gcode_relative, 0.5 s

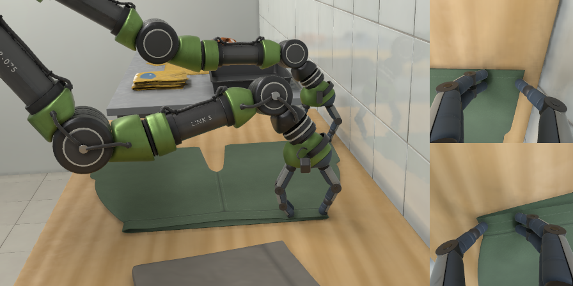R 679 -132 19, -1 -1 -100, -99 14 1, 46, tips 0 -32 145, 12 31 147, -12 31 147. L 788 309 18, -2 0 -100, 100 -6 -2, 47, tips 0 32 145, 12 -31 147, -12 -31 147. Base. Camera 486 -1165 500, 2 95 -31, 100 -4 -5

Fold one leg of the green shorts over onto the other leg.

T1 G91 G1 X-4.7 Y1.3 Z0.2 A0.0 B0.0 C0.0 S31.9
T1 M100 (thumb) 0.0 7.2 0.1
T1 M100 (index) 0.0 -10.7 0.2
T1 M100 (middle) 0.0 -9.6 0.1
T2 G91 G1 X-6.2 Y-0.4 Z0.1 A0.0 B0.0 C0.0 S30.9
T2 M100 (thumb) 0.0 -8.9 -0.2
T2 M100 (index) 0.0 7.5 0.3
T2 M100 (middle) 0.0 8.6 0.5
